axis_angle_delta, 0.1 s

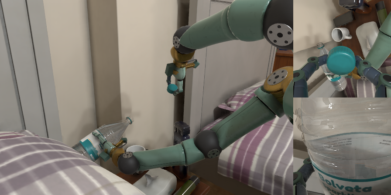R 646 -303 203, 66 -75 4, -22 -24 -95, 77, tips 0 -30 99, 0 58 89. L 398 -233 410, 10 -49 -87, -34 80 -49, 24, tips 0 17 96, 0 -19 96. Camera 504 416 605, -4 -95 -32, -100 4 0

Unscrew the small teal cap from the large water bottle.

right position: 0.0 0.0 0.2; rotation: 0.45 -0.89 -0.01 1.6; gripper: 6.2; thumb: 0.0 3.5 -1.3; index: 0.0 -7.6 -1.3
left position: 0.0 0.0 0.0; gripper: 1.0; thumb: 0.0 -2.8 -1.6; index: 0.0 3.8 -2.9
